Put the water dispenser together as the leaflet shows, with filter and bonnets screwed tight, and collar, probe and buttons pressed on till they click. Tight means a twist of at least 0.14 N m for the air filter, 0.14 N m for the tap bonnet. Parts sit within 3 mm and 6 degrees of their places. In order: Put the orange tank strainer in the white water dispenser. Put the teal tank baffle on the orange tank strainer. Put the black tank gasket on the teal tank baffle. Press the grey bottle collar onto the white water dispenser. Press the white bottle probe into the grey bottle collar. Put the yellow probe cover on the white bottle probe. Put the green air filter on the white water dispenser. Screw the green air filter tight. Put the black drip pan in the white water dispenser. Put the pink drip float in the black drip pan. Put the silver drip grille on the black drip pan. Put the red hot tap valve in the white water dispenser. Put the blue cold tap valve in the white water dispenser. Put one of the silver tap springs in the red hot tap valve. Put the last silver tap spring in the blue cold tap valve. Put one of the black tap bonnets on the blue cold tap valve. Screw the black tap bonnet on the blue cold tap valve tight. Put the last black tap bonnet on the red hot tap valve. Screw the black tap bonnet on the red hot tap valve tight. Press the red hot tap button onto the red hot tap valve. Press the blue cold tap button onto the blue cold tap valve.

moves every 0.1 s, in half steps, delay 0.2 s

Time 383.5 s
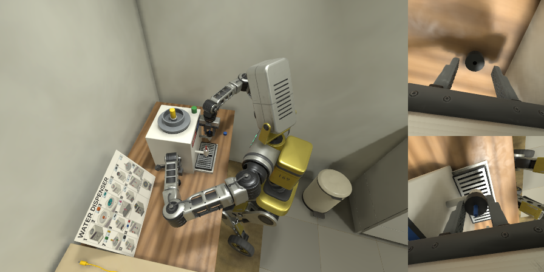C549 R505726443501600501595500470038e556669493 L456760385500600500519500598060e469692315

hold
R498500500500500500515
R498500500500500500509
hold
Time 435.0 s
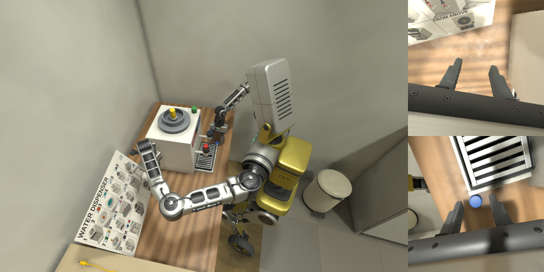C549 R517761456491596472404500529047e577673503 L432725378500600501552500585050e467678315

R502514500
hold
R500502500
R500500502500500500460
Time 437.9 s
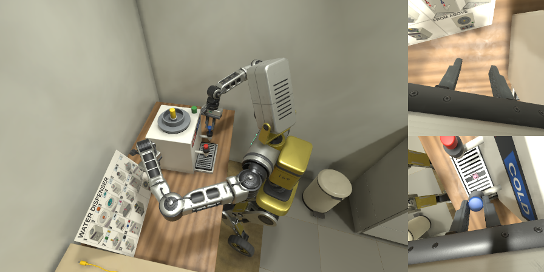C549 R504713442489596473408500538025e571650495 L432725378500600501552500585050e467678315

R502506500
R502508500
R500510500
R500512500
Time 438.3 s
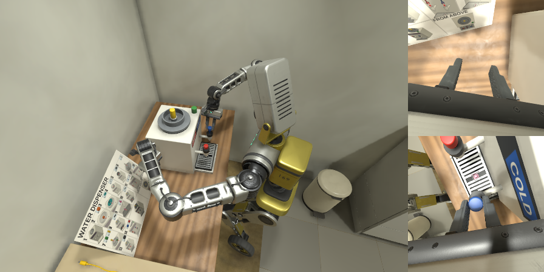C549 R505714442489596473408500538025e571650496 L432725378500600501552500585050e467678315

R500512500
R500510500
R500510500
R500512500
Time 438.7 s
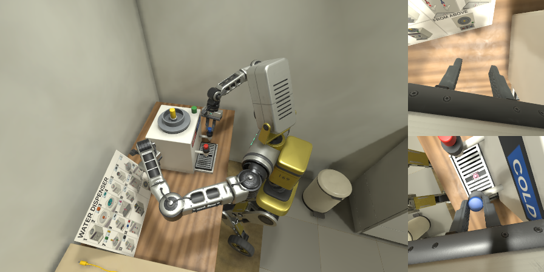C549 R504716442489596473408500538025e571651496 L432725378500600501552500585050e467678315

R500512500
R500512500
R500512500
R502514500
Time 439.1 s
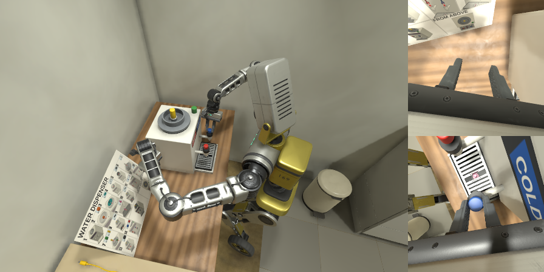C549 R504718442489596473408500538025e570652496 L432725378500600501552500585050e467678315

hold
R502514500
hold
hold
R500500500500500500500
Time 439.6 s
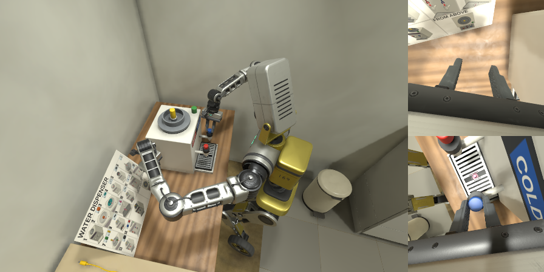C549 R504718442488595473408499538025e570652496 L432725378500600501552500585050e467678315

hold
R498502500
hold
R500500500
hold
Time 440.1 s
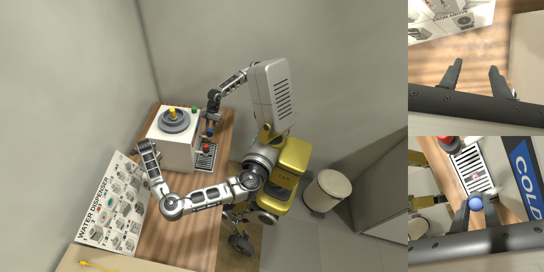C549 R504718442488595473408499538025e570652496 L432725378500600501552500585050e467678315

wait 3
R500500500500500500514
R500500500500500500512
hold
hold
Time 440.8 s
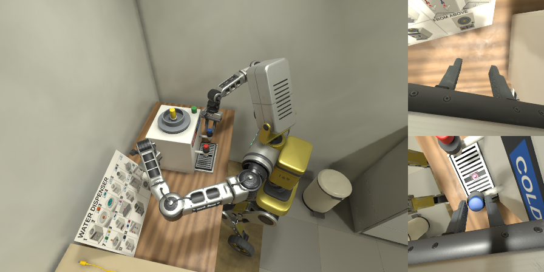C549 R504718442488595473408499538039e570652496 L432725378500600501552500585050e467678315

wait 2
R500498500
R502492500500500498500
R504474500
R506446498
R516426496
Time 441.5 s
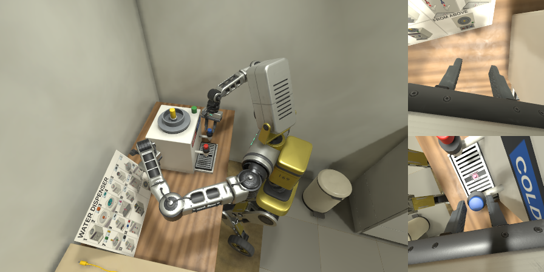C549 R505717442488595473408500538037e570652496 L432725378500600501552500585050e467678315

R534422494
R542432492
R536448492
R524466496
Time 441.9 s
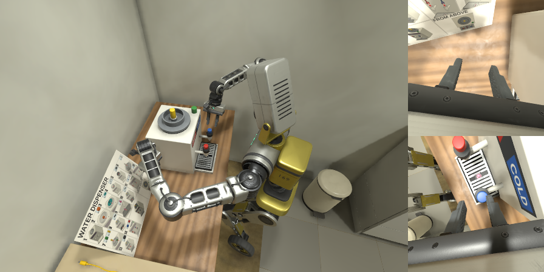C549 R509703441488595473408500538037e576647496 L432725378500600501552500585050e467678315

R512486498
hold
hold
R498500500
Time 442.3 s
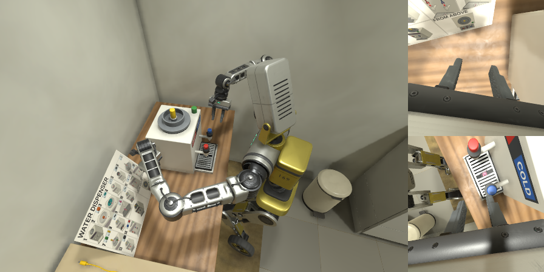C549 R514695440488596473408500538037e580644496 L432725378500600501552500585050e467678315

hold
hold
hold
hold
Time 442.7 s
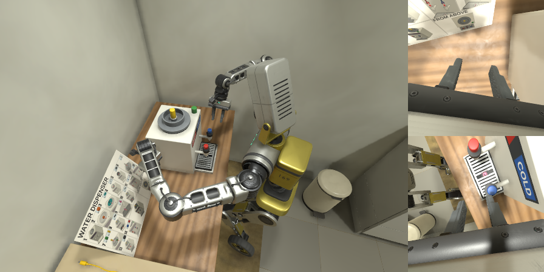C549 R514695440489596473408500538037e580644496 L432725378500600501552500585050e467678315

hold
hold
hold
hold
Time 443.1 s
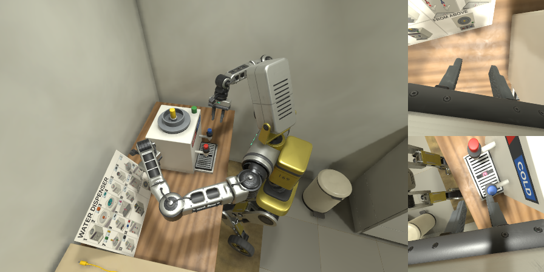C549 R514695440489596473408500538037e580644496 L432725378500600501552500585050e467678315

hold
hold
hold
hold
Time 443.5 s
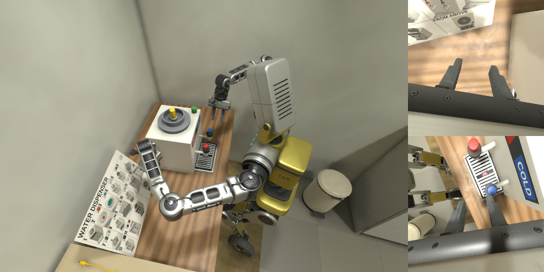C549 R514695440489596473408500538037e580644496 L432725378500600501552500585050e467678315

done
